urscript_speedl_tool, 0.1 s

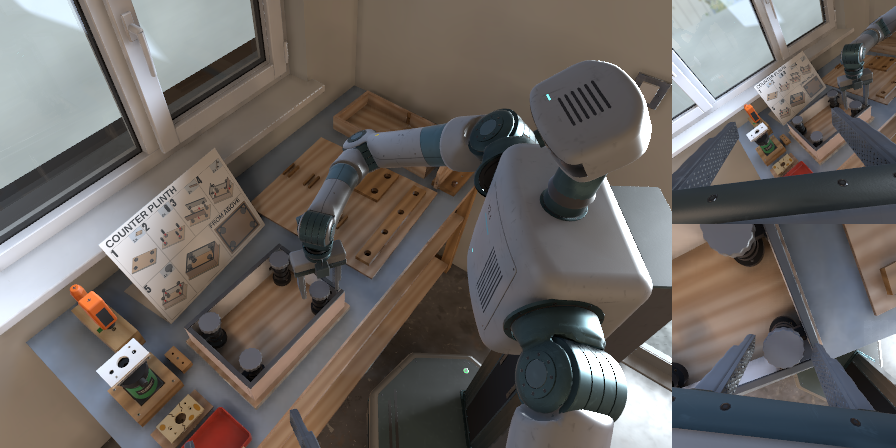R -40 1082 640, 0 100 0, 95 0 32, 78. L -117 659 164, -41 41 82, 91 21 35, 128. Base. Camera 1205, 0 78 62, 100 0 0

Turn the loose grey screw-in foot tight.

speedl(in_tool([0.023, 0.001, -0.150, 0.01, 0.21, -0.53]), a=5) # right
rq_move(21) # right
speedl(in_tool([0.000, 0.000, 0.000, 0.00, 0.00, 0.00]), a=5) # left
rq_move(0) # left
set_base([0.000, 0.000, 0.00])
